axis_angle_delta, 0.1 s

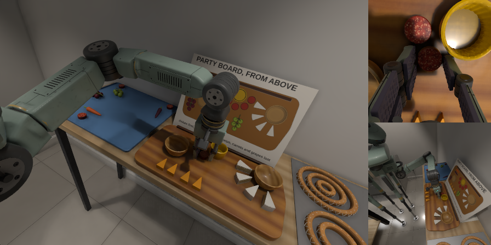R 478 -426 44, 14 -7 -99, -26 -96 3, 36. Base. Camera 83 -346 435, 81 1 -58, 13 -98 16

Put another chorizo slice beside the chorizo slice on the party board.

position: 0.0 0.0 0.5; gripper: 3.6
base: 0.0 0.0 0.0
